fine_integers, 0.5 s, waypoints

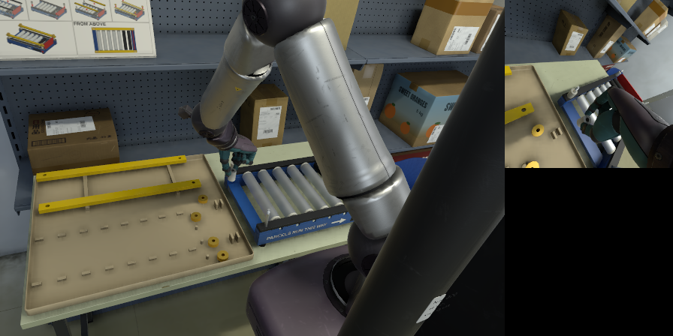R 533 42 139, 1 -3 -100, 50 -87 3, 5, tips 15 32 124, 15 61 126, 7 43 64, -10 41 57, -21 41 52. Base. Camera -157 358 710, 71 -38 -59, -39 -91 13
53253,4213,13898,30076,7970,107,505,1479,3197,12420,1538,6082,12572,669,4322,6414,-966,4078,5711,-2146,4068,5236,0,0,0

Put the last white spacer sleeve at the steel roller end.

39955,1043,17036,30083,7929,19,0,1684,5221,11724,1857,4139,11817,666,4400,6328,-1066,4299,5581,-2132,4137,5130,1,8,-1
